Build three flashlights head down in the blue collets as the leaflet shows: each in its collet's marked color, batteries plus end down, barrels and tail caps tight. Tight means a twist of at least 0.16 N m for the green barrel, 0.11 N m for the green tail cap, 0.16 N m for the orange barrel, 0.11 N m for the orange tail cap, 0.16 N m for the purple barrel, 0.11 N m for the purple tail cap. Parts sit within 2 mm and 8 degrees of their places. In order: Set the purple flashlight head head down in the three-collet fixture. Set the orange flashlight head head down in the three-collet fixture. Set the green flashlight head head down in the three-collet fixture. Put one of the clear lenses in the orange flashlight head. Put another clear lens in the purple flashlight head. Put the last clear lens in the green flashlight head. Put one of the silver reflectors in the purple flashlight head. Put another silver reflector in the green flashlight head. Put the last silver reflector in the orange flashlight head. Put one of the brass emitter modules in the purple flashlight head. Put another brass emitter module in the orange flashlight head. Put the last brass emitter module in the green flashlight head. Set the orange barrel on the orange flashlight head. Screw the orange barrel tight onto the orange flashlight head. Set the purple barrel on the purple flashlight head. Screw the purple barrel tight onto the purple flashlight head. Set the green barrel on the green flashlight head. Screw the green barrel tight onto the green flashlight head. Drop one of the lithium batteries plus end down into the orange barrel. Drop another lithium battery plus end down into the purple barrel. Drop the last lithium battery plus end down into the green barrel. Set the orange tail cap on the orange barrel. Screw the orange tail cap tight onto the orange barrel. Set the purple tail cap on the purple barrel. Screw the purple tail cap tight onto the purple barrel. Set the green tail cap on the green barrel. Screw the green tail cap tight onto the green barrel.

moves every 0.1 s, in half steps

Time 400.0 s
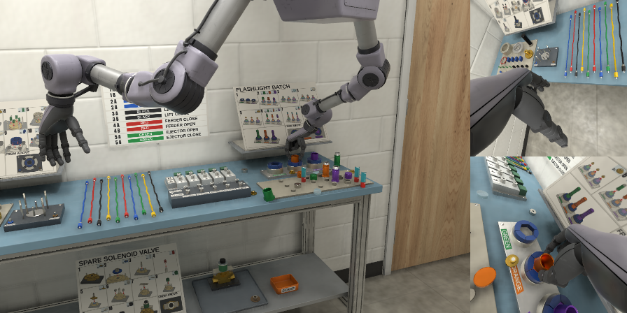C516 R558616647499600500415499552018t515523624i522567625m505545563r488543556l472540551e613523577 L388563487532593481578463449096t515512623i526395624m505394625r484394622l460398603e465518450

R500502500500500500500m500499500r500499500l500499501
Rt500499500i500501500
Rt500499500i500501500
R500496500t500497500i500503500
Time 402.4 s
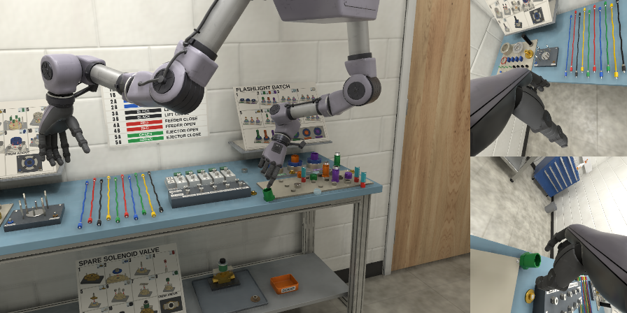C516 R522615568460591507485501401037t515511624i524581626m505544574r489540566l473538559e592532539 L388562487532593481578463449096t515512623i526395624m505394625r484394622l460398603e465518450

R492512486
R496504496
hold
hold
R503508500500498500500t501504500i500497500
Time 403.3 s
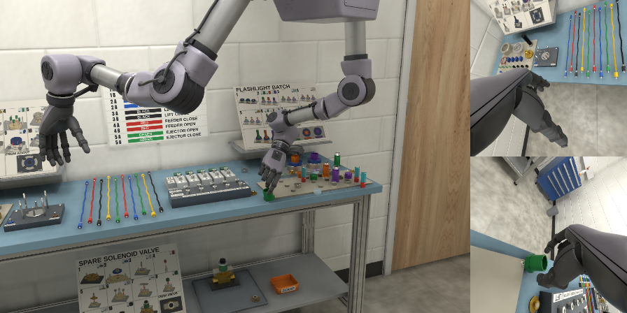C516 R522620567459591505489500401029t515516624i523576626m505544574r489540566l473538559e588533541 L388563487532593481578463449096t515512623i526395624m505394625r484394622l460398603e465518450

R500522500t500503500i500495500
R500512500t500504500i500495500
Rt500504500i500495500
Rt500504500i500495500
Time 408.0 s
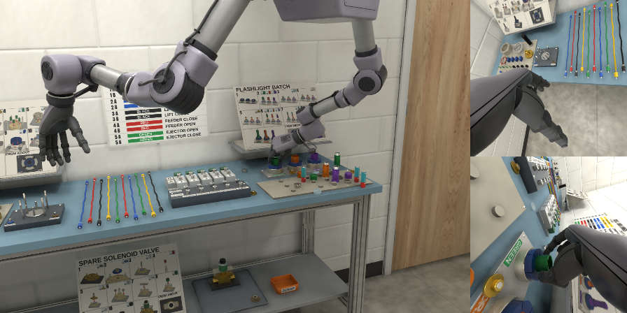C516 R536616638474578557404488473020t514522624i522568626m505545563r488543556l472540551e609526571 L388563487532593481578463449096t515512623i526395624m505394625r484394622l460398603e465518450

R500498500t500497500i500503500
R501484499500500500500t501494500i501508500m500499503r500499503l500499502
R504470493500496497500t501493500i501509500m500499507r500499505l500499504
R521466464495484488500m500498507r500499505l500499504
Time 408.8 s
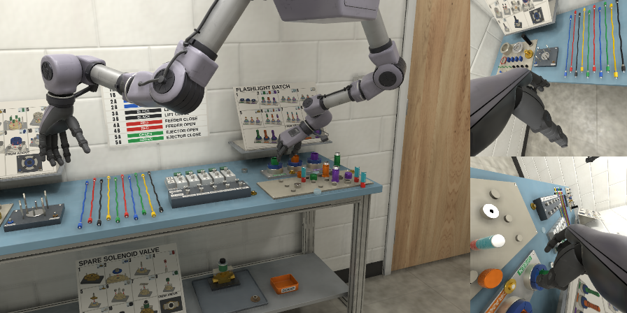C516 R545608621475586545413501450032t515514624i523578626m505543573r489541565l473538558e623521564 L388563487532593481578463449096t515512623i526395624m505394625r484394622l460398603e465518450

R552496400494456470500l500500501
R552504400497456470500
R550510401500456470500
R549524403501458472500
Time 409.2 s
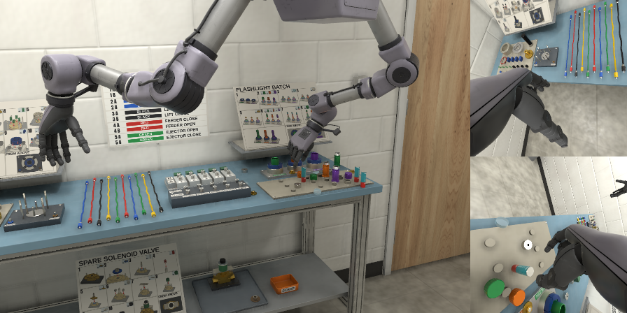C516 R555608603481591537431514429032t515514624i523578626m505543574r489540566l473538559e629519554 L388563487532593481578463449096t515512623i526395624m505394625r484394622l460398603e465518450

R547538404504458472500
R546550408507460475500
R541554415506464478500
R528550439506474483500
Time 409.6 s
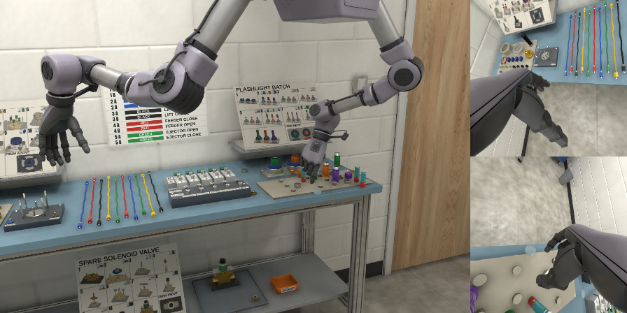C516 R566617583488592536460529413032t515514624i523578626m505543574r489540566l473538559e624521538 L388563487532593481578463449096t515512623i526395624m505394625r484394622l460398603e465518450

R514536465505486490500
R505520487
hold
R500502500
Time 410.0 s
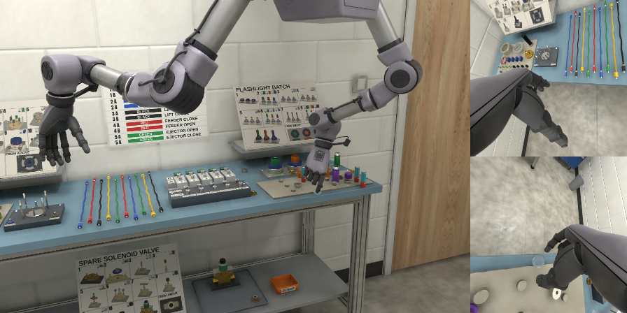C516 R569622578490592538467533411032t515514624i523578626m505543574r489540566l473538559e620522534 L388563487532593481578463449096t515512623i526395624m505394625r484394622l460398603e465518450

hold
R499502499t500502500i500498500
R501510499497498503500t500505500i499495500
R503520500497496506500t500505500
R504526502t500505500i499495500
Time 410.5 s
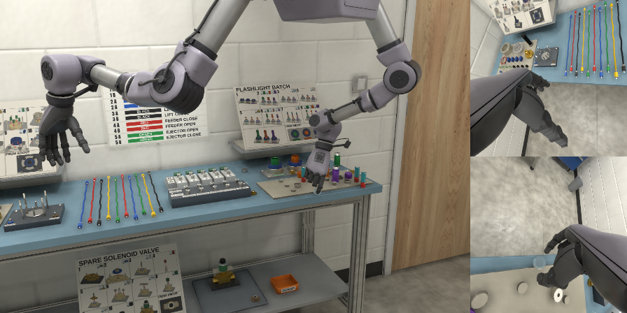C516 R569624578488592536468531411027t515517624i523575626m505543574r489540566l473538559e620523535 L388563487532593481578463449096t515512623i526395624m505394625r484394622l460398603e465518450

R501524501t500504500i499495500
R499516499t500504500i499495500
Rt500504500i499495500
Rt500504500i499495500
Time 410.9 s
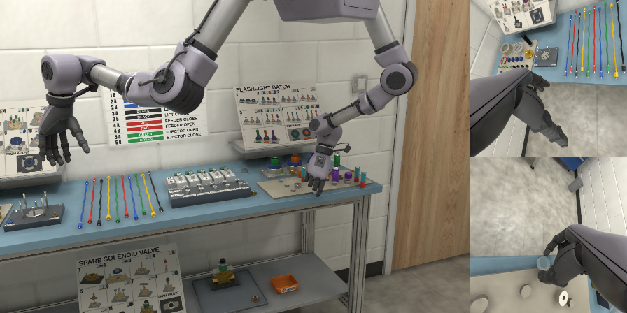C516 R569628578487592536468530410018t515523624i522568626m505543574r489540566l473538559e618524536 L388563487532593481578463449096t515512623i526395624m505394625r484394622l460398603e465518450

Rt500504500i499495500
Rt500505500i500499500
R501500501t500505500
Rt500502500i499495499
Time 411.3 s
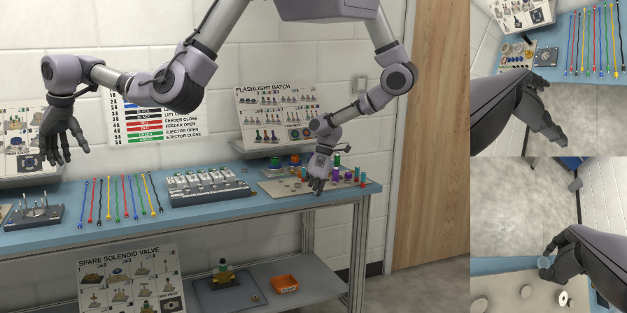C516 R569628578487592536468530410013t515527625i522567626m505543574r489540566l473538559e618524536 L388563487532593481578463449096t515512623i526395624m505394625r484394622l460398603e465518450

R501498501t501505499i499490498m500500498r500500498l500500498
R498486507499502499500m500500497r500500497
R496470520497506500500t501506498i499490497m500500497r500500497l500500497
R493450545493512498500t501508498m500500497r500500497
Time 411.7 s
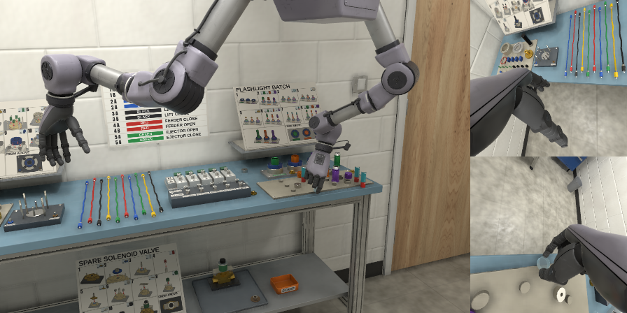C516 R568625580488593535466530411012t515526625i522564626m505543571r489540563l473538557e620523537 L388563487532593481578463449096t515512623i526395624m505394625r484394622l460398603e465518450

R490438569489520497500m500500497r500500497l500500498
R483432590486524497500t501509498m500500497r500500497l500500498
R482434598485528498500t502510498m500500497r500501497l500500498
R481450603483530497500i499491498m500500497l500501498
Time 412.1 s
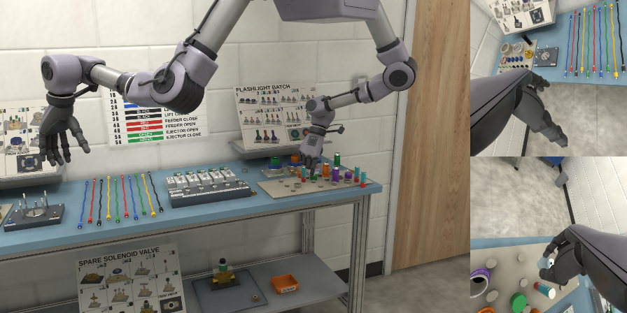C516 R566614593494595530455524414012t514527624i522563626m505543568r489541559l473538555e625521554 L388563487532593481578463449096t515512623i526395624m505394625r484394622l460398603e465518450

R482464610482532498500t502510498m500500497r500501498l500501498
R480482617480532499500m500500497r500501498l500501498
R482492618482534501500i499490497m500501498
R480498620482534501500
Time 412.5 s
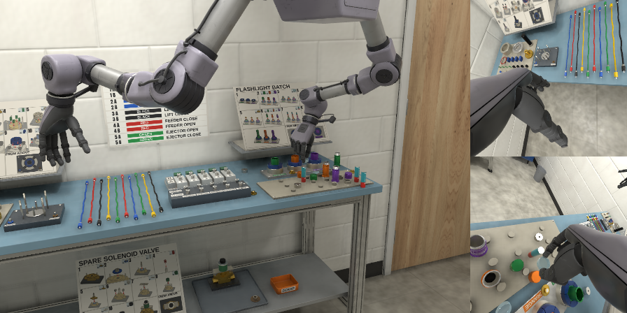C516 R562607618501599516434513426012t514527624i522564626m505544564r488542556l473539552e621519576 L388563487532593481578463449096t515512623i526395624m505394625r484394622l460398603e465518450

R480500617481534504500m500501499r500501499l500501499
R482500613483532505500
R483500608484530504500
R489506579489522502500
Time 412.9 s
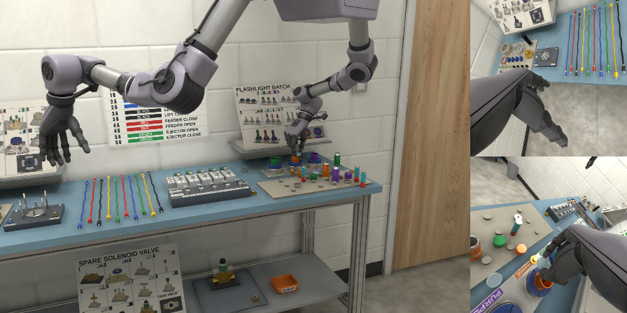C516 R559607641501600503419502442012t514527624i522564626m505545563r488543556l472540551e605518594 L388563487532593481578463449096t515512623i526395624m505394625r484394622l460398603e465518450

R493514545494514503500
R500514514
hold
hold
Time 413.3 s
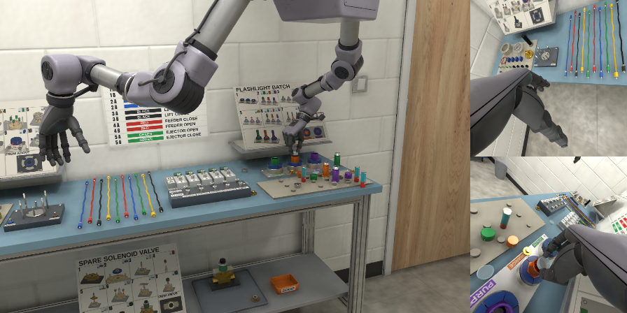C516 R558609647499600500415499447012t514527624i522564626m505545563r488543556l472540551e597517599 L388563487532593481578463449096t515512623i526395624m505394625r484394622l460398603e465518450

hold
R500504500503500497500
R501506499506500497500
R501508499
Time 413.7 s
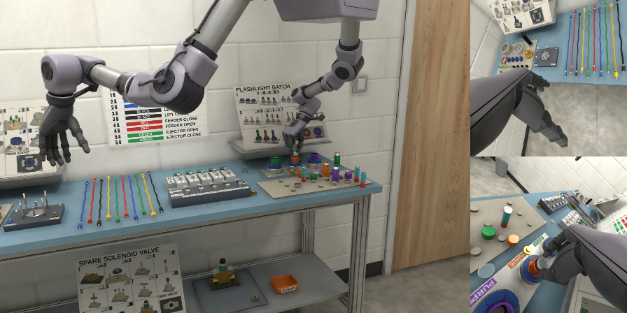C516 R558610647501600502415502447012t514527624i522564626m505545563r488543556l472540551e597517598 L388563487532593481578463449096t515512623i526395624m505394625r484394622l460398603e465518450

R501508499503500500500
R499508501
R500508500
R500506500
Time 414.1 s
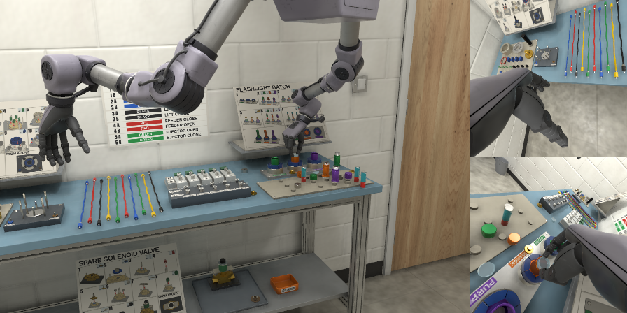C516 R558611647501600503415502447012t514527624i522563626m505545563r488543556l472540551e596518598 L388563487532593481578463449096t515512623i526395624m505394625r484394622l460398603e465518450

hold
hold
Rt501505499i499495499
R501502501500498500500t500501500i500500501
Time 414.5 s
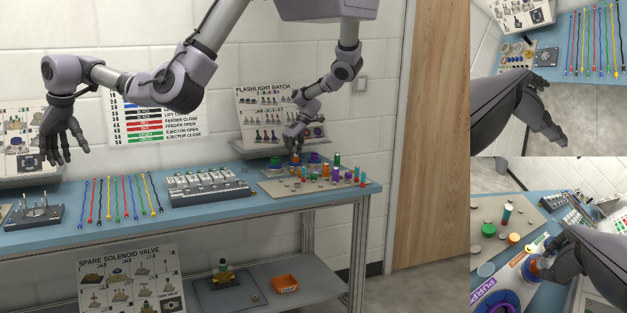C516 R558612647501600503415502447013t514526625i522564626m505545563r488543556l472540551e596518598 L388563487532593481578463449096t515512623i526395624m505394625r484394622l460398603e465518450

Rt500499500i500501500
R500502500500500500500
R501502499t500499500i500500499
Rt500499500i500501500
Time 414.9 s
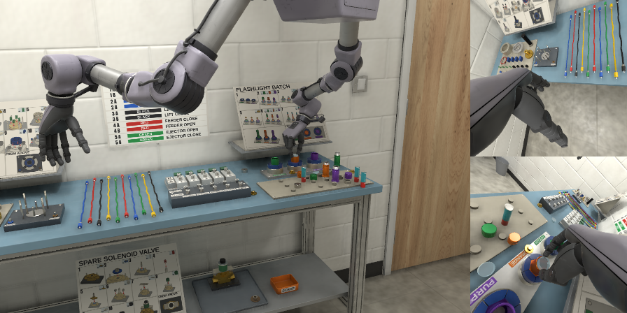C516 R558612647500600503416502446015t514525625i522565626m505545563r488543556l472540551e596517598 L388563487532593481578463449096t515512623i526395624m505394625r484394622l460398603e465518450

Rt500495500i500505500m500500501
Rt501491500i501510500m500499505r500498505l500499504
Rt501490500i501514499m500500506r500499505l501498505
Rt501492500i501510500m500500506r500499505l501498506
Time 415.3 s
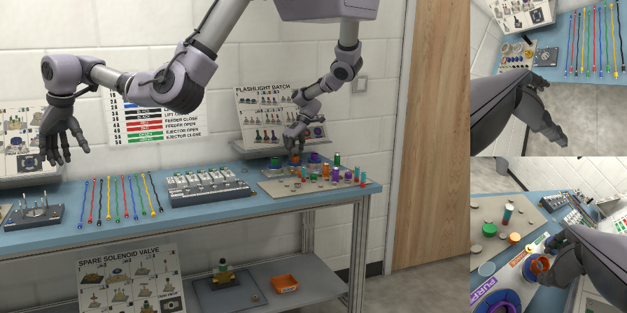C516 R558612647501600503416502446030t515516625i523578626m505544568r488542560l473538555e596518598 L388563487532593481578463449096t515512623i526395624m505394625r484394622l460398603e465518450

Rt500497500i500504500m500500506r500499505l500499504
Rm500499505r500499505l500500503
R503494500500502500500i500499500r500499504
R506486497500504500500i500499500
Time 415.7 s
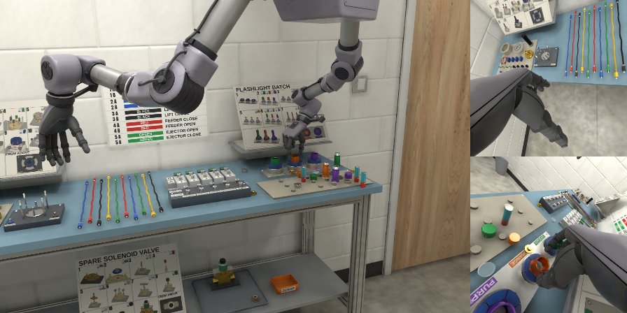C516 R558611647500600503415502447033t515514625i523579626m505543574r489541565l473538559e596517598 L388562487532593481578463449096t515512623i526395624m505394625r484394622l460398603e465518450

R520484489501510501500
R539494477501520504500
R558514468501526507500
R565536464503530509500
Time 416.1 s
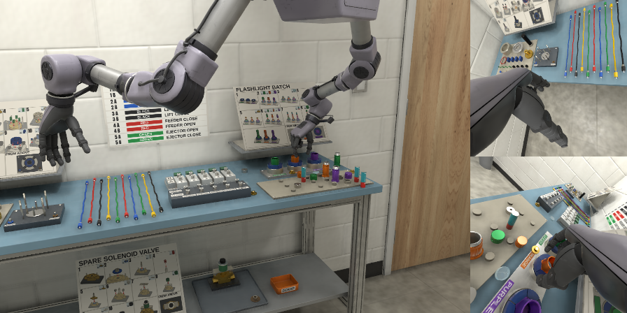C516 R567611642498600504408500460032t515514625i523579626m505543574r489540566l473538559e611516593 L388563487532593481578463449096t515512623i526395624m505394625r484394622l460398603e465518450

R565548464503532509500
R562548464503530509500
R552542471503524506500
R532534481503516503500
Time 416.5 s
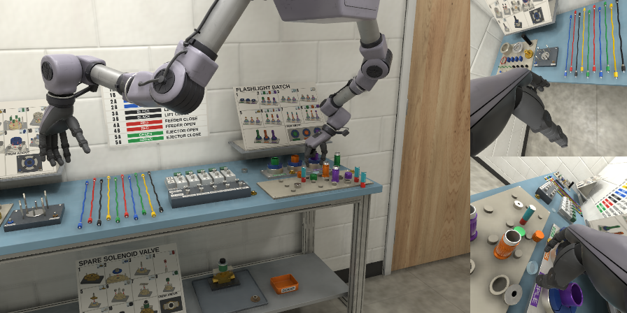C516 R578621636494600506403496478032t515514625i523579626m505543574r489540566l473538559e619515588 L389563487532593481578463449096t515512623i526395624m505394625r484394622l460398603e465518450

R510522493
R501510499
R501502501500500500500
R500500500
hold
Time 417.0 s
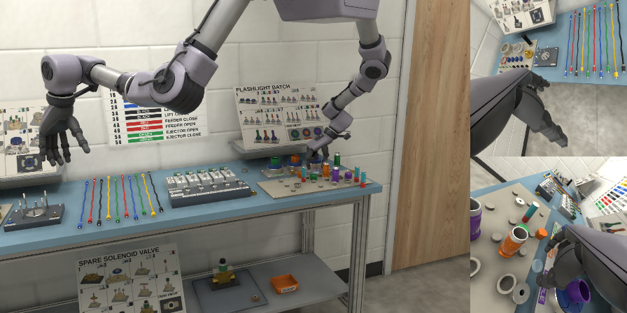C516 R579623635494600507402496480032t515514625i523579626m505543574r489540566l473538559e618516587 L388563487532593481578463449096t515512623i526395624m505394625r484394622l460398603e465518450

hold
R501512501t500502500i500498500
R503522500499500501500t500505500i499495500
R500526500i499495500
R499524499t500505500i499494500
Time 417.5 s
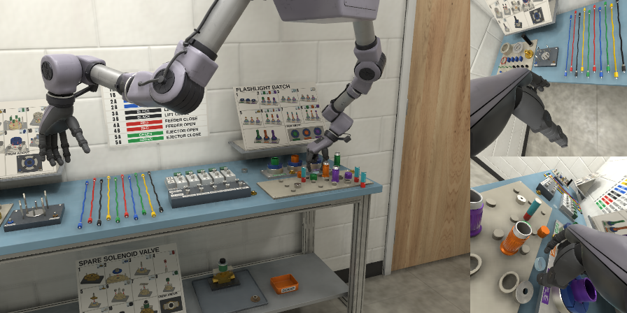C516 R579626635493600506402495480026t515518625i523574626m505543574r489540566l473538559e613518589 L388563487532593481578463449096t515512623i526395624m505394625r484394622l460398603e465518450

R499516499t500505500i499494500
Rt500504500i499494500
Rt500505500i499494500
Rt500505500i499494500
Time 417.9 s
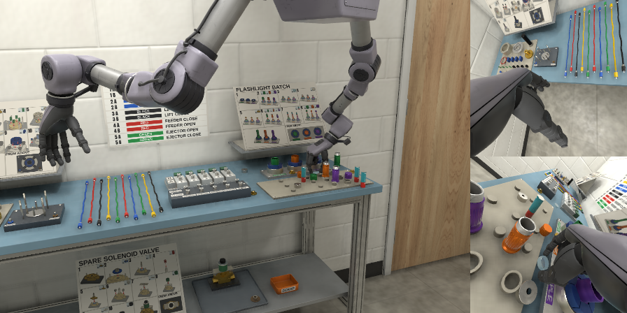C516 R579628635493600506402495480018t515522625i522568626m505543574r489540566l473538559e610518590 L388563487532593481578463449096t515512623i526395624m505394625r484394622l460398603e465518450

Rt500505500i499494500
Rt500506500i499493500
Rt501505499i500495498
R500498500t501509497i499491496m500500497r500500497l500500498
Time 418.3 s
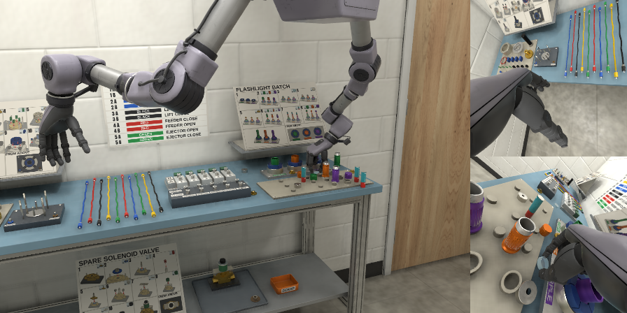C516 R579628635493600506402495480013t515526625i522563627m505543574r489540566l473538559e610518590 L388563487532593481578463449096t515512623i526395624m505394625r484394622l460398603e465518450

R504488499503498500500t501510497i499491496
R509472497507496502500t501511497i499490497m500500497r500500497l500500497
R517452498515492505500m500500497r500500497
R520436501524488508500m500500497l500500498
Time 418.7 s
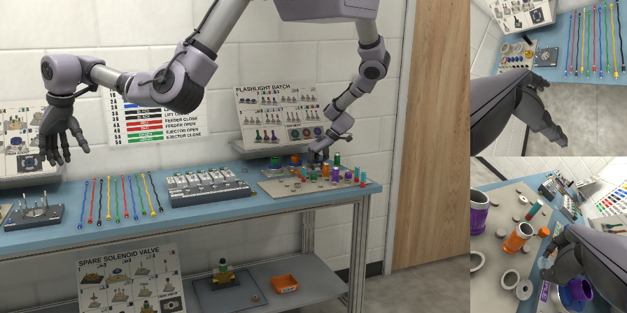C516 R580623635492599511403495477012t514527624i522563626m505543570r489540562l473538556e620515587 L388563487532593481578463449096t515512623i526395624m505394625r484394622l460398603e465518450

R516424520527486511500t503510498m500500497r500500497l500500498
R510422546528486512500
R500442574528486512500m500500497r500501497l500501498
R496474581524486511500
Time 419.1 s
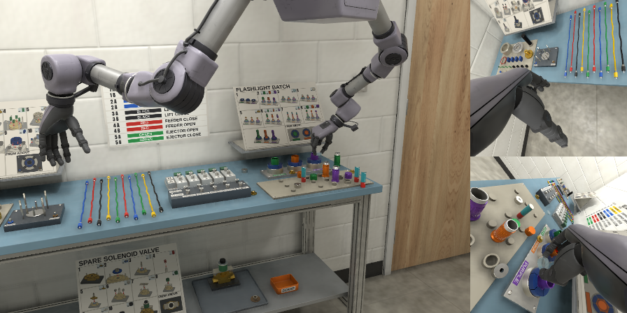C516 R582608644483594529406494466012t514527624i522563626m505543567r488541559l473538554e632504590 L389563487532593481578463449096t515512623i526395624m505394625r484394622l460398603e465518450

R491498563517490509500m500500497r500501498l500501498
R494510538508496506500
R500512514m500501498r500501499l500501498
hold
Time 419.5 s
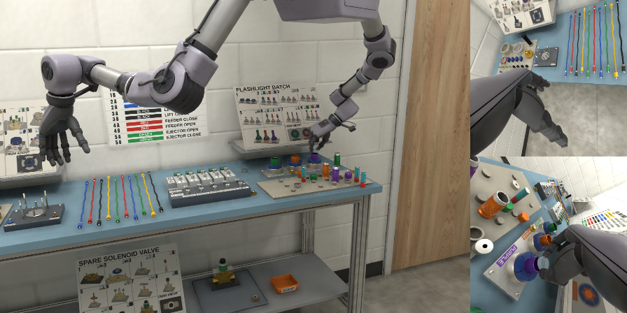C516 R581609653477591535408492461012t514527624i522563626m505544563r488542557l472539552e624507595 L388563487532593481578463449096t515512623i526395624m505394625r484394622l460398603e465518450

R500502500501500499500
hold
hold
R501504501499500499500
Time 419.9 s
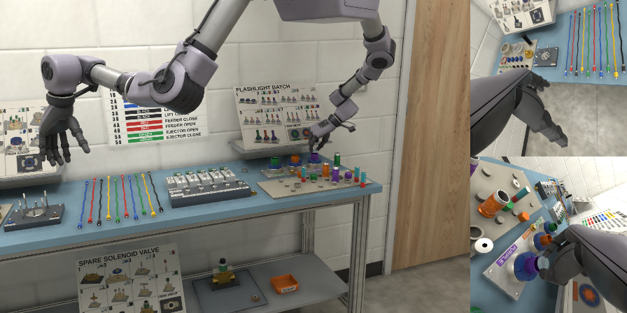C516 R581609653478591536408493461012t514527624i522563626m505544563r488542556l472540551e625507594 L388563487532593481578463449096t515512623i526395624m505394625r484394622l460398603e465518450

R500508500
R497508500497500500500
R499508499
R500508500
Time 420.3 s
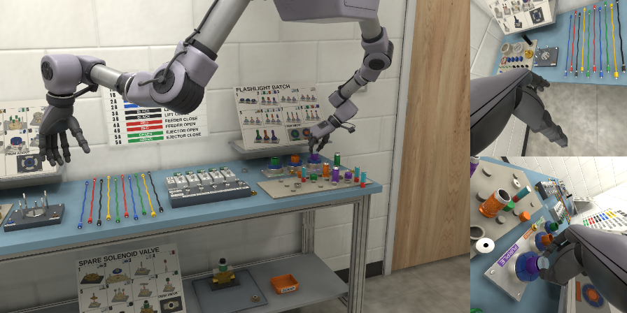C516 R581610653478591534408492461012t514527624i522563626m505544563r488542556l472540551e622509595 L388563487532593481578463449096t515512623i526395624m505394625r484394622l460398603e465518450

R500508500
hold
hold
hold
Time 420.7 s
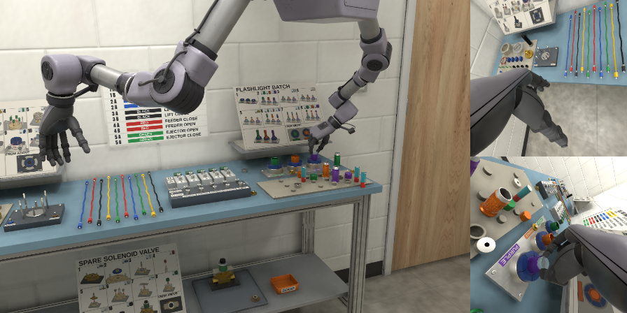C516 R581611654478591534408492461012t514527624i522563626m505544563r488542556l472540551e621509595 L388563487532593481578463449096t515512623i526395624m505394625r484394622l460398603e465518450

R500502500500498500500t501505499i499495499
Rt501500500i500499500
Rt500499500i500501500
hold
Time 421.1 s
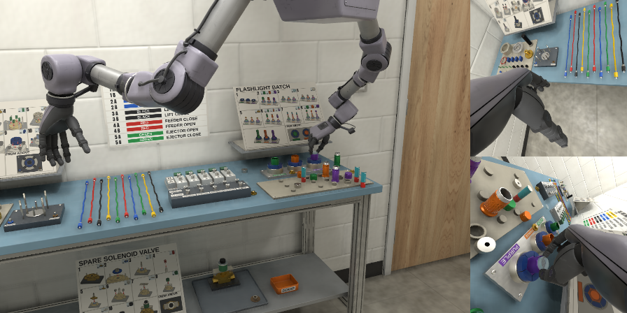C516 R581611654478591534408492461014t514525624i522564626m505544563r488542556l472540551e621509595 L388563487532593481578463449096t515512623i526395624m505394625r484394622l460398603e465518450

R501502499500502500500t500499500i500501500
Rt500499500i500501500
Rt500495500i500505500m500500501
R500500500t501490500i501511499m500499505r500499504l500499504
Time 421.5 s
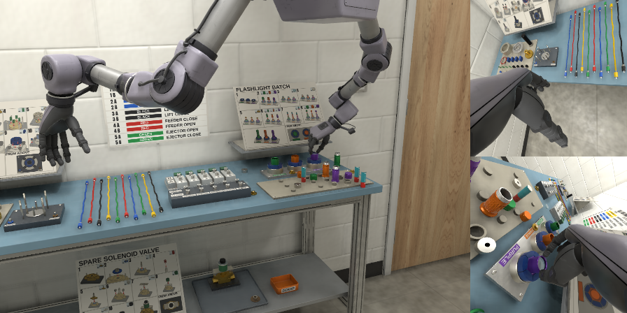C516 R581611653478591534408492461016t514525624i522566626m505544563r488542556l472540551e621509595 L388563487532593481578463449096t515512623i526395624m505394625r484394622l460398603e465518450

Rt501486500i501513499m500500506r500499505l501498505
Rt501492500i501509500m500500506r500499505l501498506
Rt500498500i500503500m500500506r500499505l500499505
R500498500t500502500r500499504
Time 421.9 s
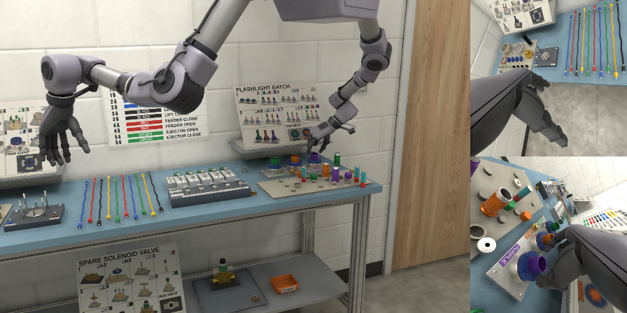C516 R581611653478591534408492461034t515512624i523579625m505544571r489541563l473537558e621509595 L388563487532593481578463449096t515512623i526395624m505394625r484394622l460398603e465518450

R494488497m500500503
R483480491499500499500r500500502
R456484476497502497500m500500501r500500501
R426494459494504497500
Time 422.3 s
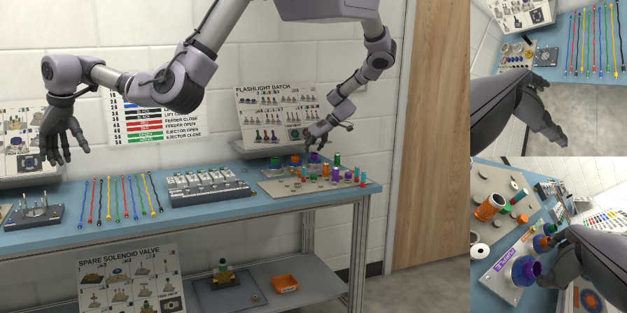C516 R578609652479592534408493461032t515514624i523578625m505544574r489540566l473537559e625508593 L388563487532593481578463449096t515512623i526395624m505394625r484394622l460398603e465518450

R408500449494506497500
R403500446494506497500
R401498447494506497500
R401498447494508497500
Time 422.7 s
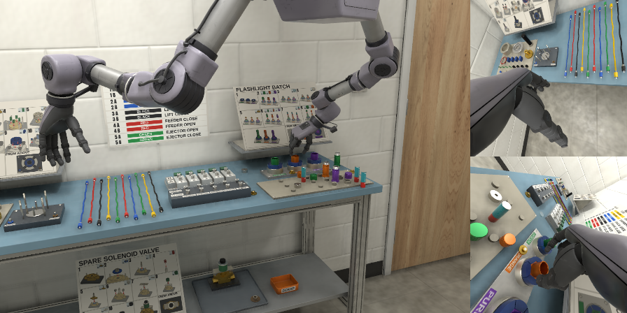C516 R558609640483594530406494466032t515514624i523578625m505544574r489540566l473537559e623515583 L388563487532593481578463449096t515512623i526395624m505394625r484394622l460398603e465518450

R403498448494508497500
R403500448494506497500
R403502448494506497500
R403506446493506496500
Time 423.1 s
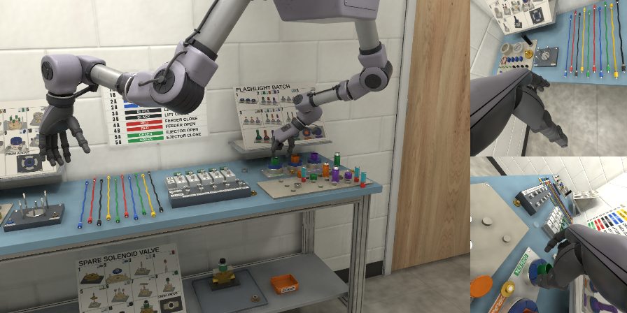C516 R538609629486595527405494471032t515514624i523578625m505544574r489540566l473538559e612525571 L388563487532593481578463449096t515512623i526395624m505394625r484394622l460398603e465518450

R404512447493506496500
R406520449494506497500
R406530449494506497500
R413538450494504497500
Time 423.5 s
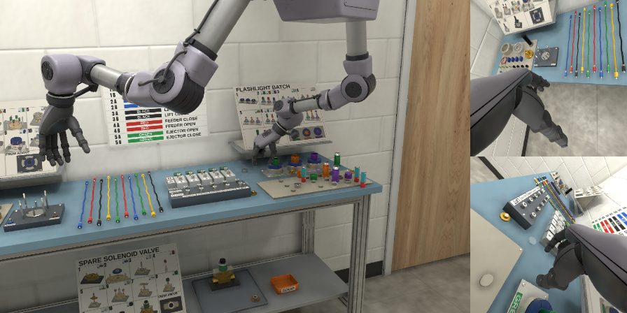C516 R519613619490597523403496475032t515514624i523578625m505544574r489540566l473537559e594532561 L388563487532593481578463449096t515512623i526395624m505394625r484394622l460398603e465518450

R414542452494504497500
R421542456494504497500
R443538468496504498500
R468530483
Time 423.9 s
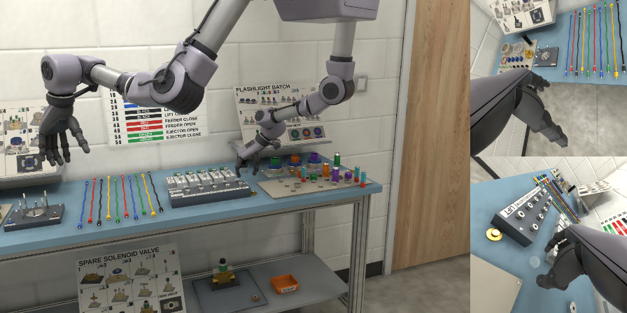C516 R503621610492598519402496478032t515514624i523578625m505544574r489540566l473538559e576533557 L388562487532593481578463449096t515512623i526395624m505394625r484394622l460398603e465518450

hold
R497506497
hold
hold
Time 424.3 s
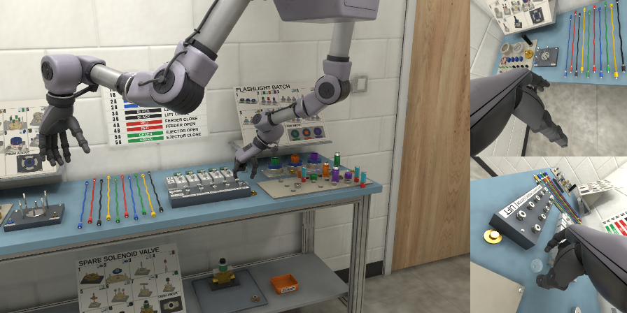C516 R502624609492598519402496478032t515514624i523578625m505544574r489540566l473538559e574533558 L388563487532593481578463449096t515512623i526395624m505394625r484394622l460398603e465518450

R501510501t500502500i500499500
R504520502t500505500i499496500
R504526502
R503524500t500504500i499496500
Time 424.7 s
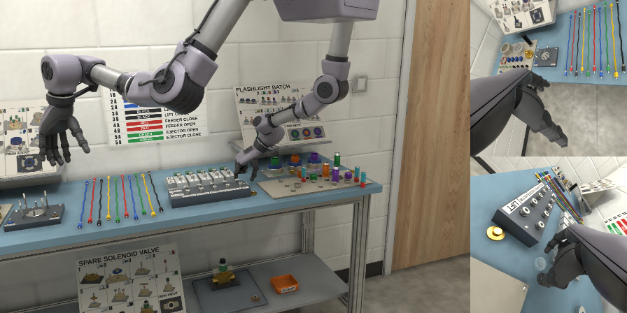C516 R502627609492598519402496478027t515518624i523575625m505544574r489540566l473538559e573533559 L388563487532593481578463449096t515512623i526395624m505394625r484394622l460398603e465518450

R500516500t500504500i499496500
Rt500504500i500496500
Rt500504500i500496500
Rt500504500i499496500
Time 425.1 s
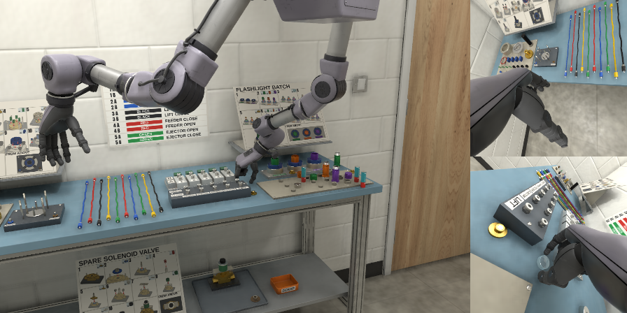C516 R502629609492598519402496478021t515521624i523571625m505544574r489540566l473538559e571532560 L388563487532593481578463449096t515512623i526395624m505394625r484394622l460398603e465518450

Rt501504500i500496500
Rt501505500i500496500
Rt500505500i499496500
R500498500t500505500i500496500
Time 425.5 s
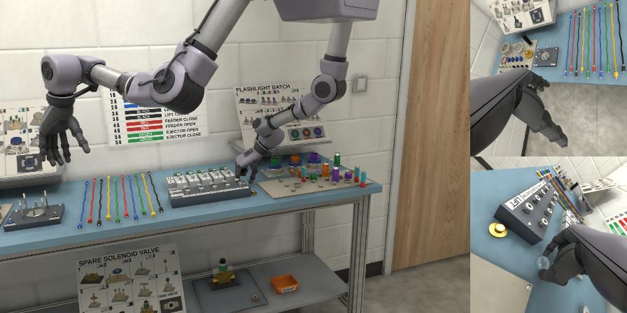C516 R503629609492598519402497478014t515526625i522566625m505544574r489540566l473538559e572532560 L388563487532593481578463449096t515512623i526395624m505394625r484394622l460398603e465518450

R504490504499498501500t500502500i500499500
R511478512500494500500t501506498i500495498m500500499r500500499l500500499
R530466529500482500500t501504499i500496499m500500497r500500497l500500498
R548458543500472500500t501505499i500495499l500500497
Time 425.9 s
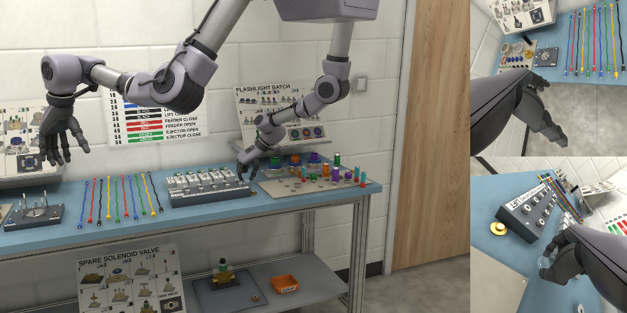C516 R504626610492598519403496476012t515527624i522565625m505544573r489540565l473538558e575533561 L388563487532593481578463449096t515512623i526395624m505394625r484394622l460398603e465518450

R560452556500466500500m500500497r500500497
R562450557500464500500t501506499i500494499m500500497r500500497l500501498
R563446559499462501500t501507498i499493498m500500497
R564444560499462501500t501508498i499492498m500500497r500501498l500501498
